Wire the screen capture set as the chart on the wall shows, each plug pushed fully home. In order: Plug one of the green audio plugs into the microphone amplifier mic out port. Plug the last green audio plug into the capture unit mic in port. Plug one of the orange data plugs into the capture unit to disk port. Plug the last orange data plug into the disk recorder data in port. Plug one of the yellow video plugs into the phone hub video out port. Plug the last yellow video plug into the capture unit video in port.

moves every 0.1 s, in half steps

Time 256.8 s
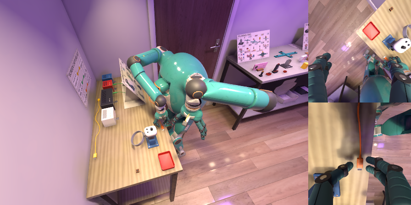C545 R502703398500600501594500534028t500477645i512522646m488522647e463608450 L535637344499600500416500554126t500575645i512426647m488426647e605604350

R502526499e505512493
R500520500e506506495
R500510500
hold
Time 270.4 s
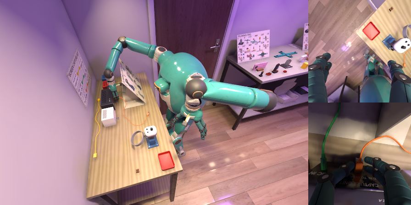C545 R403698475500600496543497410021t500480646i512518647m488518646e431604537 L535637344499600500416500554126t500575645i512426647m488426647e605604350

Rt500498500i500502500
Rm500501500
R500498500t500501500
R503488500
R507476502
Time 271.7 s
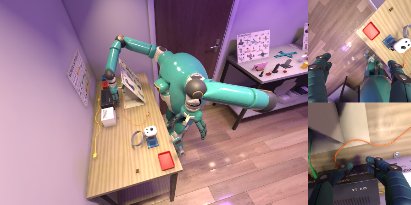C545 R413689456500600500505500400028t500477645i512522647m488522647e430597520 L535637344499600500416500554126t500575645i512426647m488426647e605604350

R531498417500562500500e504494418
R534496411500564500500e508494414
R543500412500564500500e514494418
R553502425500562500500e517490425
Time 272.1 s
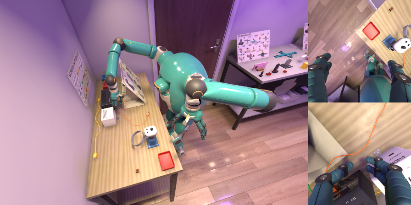C545 R421689438500600501459500409028t500477645i512522647m488522647e432596502 L535637344500600500416500554126t500575645i512426647m488426647e605604350

R562502443500562500500e523482439
R568506461499564498500e524478450
R574504477500564500500
R583510492502564499500
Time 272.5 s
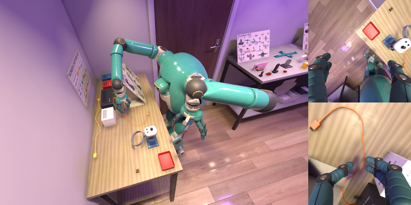C545 R435690428500600501423500437028t500477645i512522647m488522647e437591491 L535637344499600500416500554126t500575645i512426647m488426647e605604350

R591510502500562500500
R596512508500562500500e543456464
R598512511500564500500e552454456
R597512512500562500500e557458452
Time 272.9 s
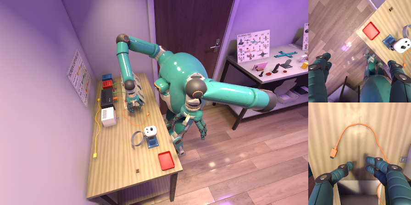C545 R455692429499600500402499478028t500477645i512522647m488522647e447583482 L535637344499600500416500554126t500575645i512426647m488426647e605604350

R591512512502556499500e559462453
R576510509502548499500
R553506506500536500500
R536504507500524500500
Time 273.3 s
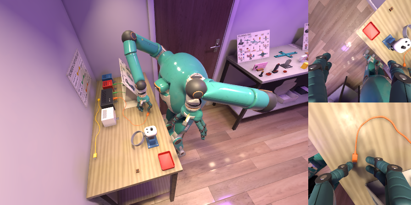C545 R472694430499600500401499513028t500477645i512522647m488522647e459576473 L535637344499600500416500554126t500575645i512426647m488426647e605604350

R518502503502512499500
hold
hold
hold
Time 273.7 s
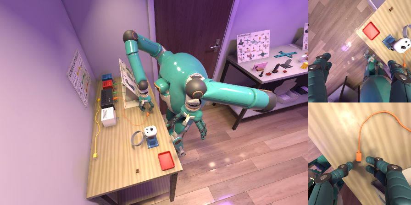C545 R474695431500600501402500518028t500477645i512522647m488522647e460576471 L535637344499600500416500554126t500575645i512426647m488426647e605604350

R500510497
R501522494500498500500
R501534494500496500500
R501538494
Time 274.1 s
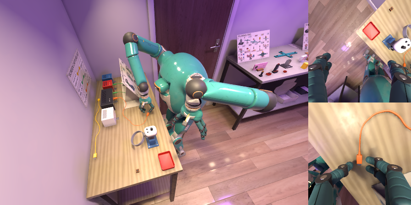C545 R474699430500600501401500517028t500477645i512522647m488522647e460579469 L535637344499600500416500554126t500575645i512426647m488426647e605604350

R500538497
R500534497497498500500
R499526498
R500518500500500500500
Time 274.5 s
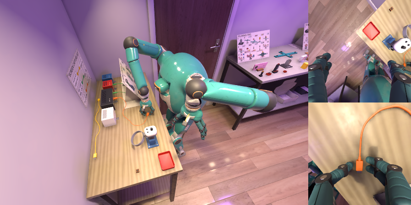C545 R474706429500600500401500516028t500477645i512522647m488522647e461583464 L535637344499600500416500554126t500575645i512426647m488426647e605604350

R501510502
hold
hold
Rt500504500i500497500m500497500
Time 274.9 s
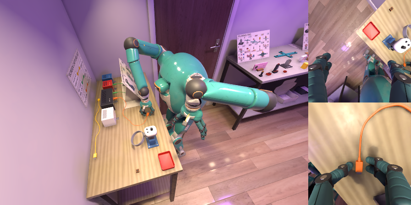C545 R474707429499600500401499516028t500477645i512522646m488521646e461583463 L535637344499600500416500554126t500575645i512426647m488426647e605604350

Rt500505500i500496500m500496500
hold
Rt500505500i500496500m500496500
Rt500505500i500496500m500496500
